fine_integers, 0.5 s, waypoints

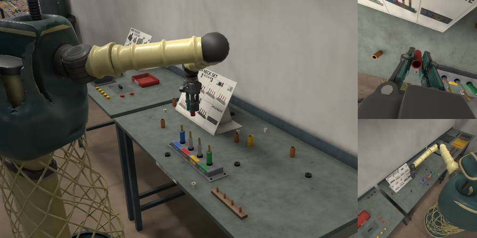R 618 -353 155, 1 0 -100, -40 -91 0, 22. Base. Camera -858 -1429 957, 71 56 -43, 60 -80 -5
61800,-35278,15534,-30704,6473,-102,2222,0,0,0

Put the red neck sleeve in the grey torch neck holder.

54862,-39452,21862,-30755,6467,16,1284,4,1,-1
